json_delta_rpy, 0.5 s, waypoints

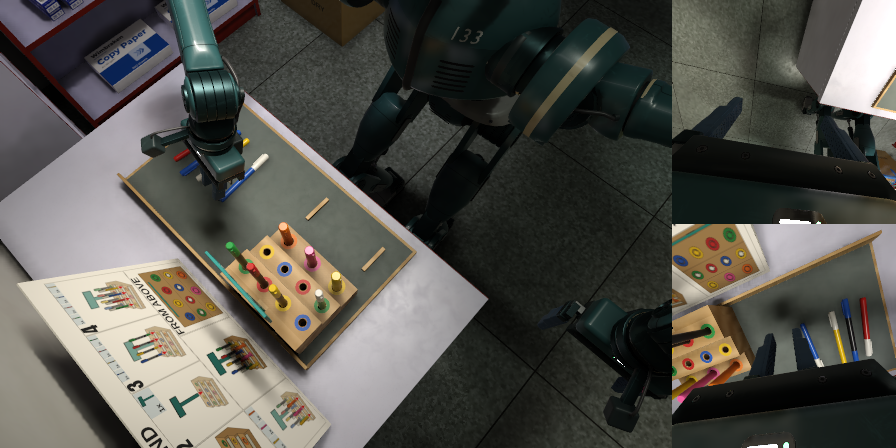R 521 -117 144, 29 -5 -96, -16 -99 1, 24. L 337 473 188, 0 0 -100, 0 -100 0, 110. Base. Camera 598 267 824, -24 -25 -94, -70 72 -2

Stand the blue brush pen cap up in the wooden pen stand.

{"right": {"position": {"x": 13.1, "y": -102.9, "z": -45.3}, "rotation": {"roll": 7.3, "pitch": 38.7, "yaw": 6.5}}, "left": {"position": {"x": 0.0, "y": 0.1, "z": 0.0}, "rotation": {"roll": 0.1, "pitch": 0.1, "yaw": 0.0}}, "base": {"forward": -0.1, "left": -0.1, "turn_left": 0.0}}
